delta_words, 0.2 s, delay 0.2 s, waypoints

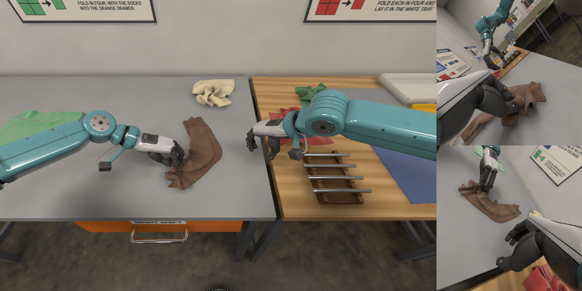R 124 424 347, 0 100 0, -70 0 71, 40, tips 15 19 124, 21 74 125, 4 74 125. L -129 466 334, 31 95 3, -95 31 -9, 0, tips 15 -36 125, 22 -50 126, 4 -49 125. Base. Head 0 49. Camera 1317, 0 75 66, 100 0 0

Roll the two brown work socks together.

R left 1 tipaway 0 close 1t500501500i500499500m500500500 L left 5 up 15 near 10 tipnear 1 ccw 11 tipleft 2t506458477i496528484m501513492 B499500500
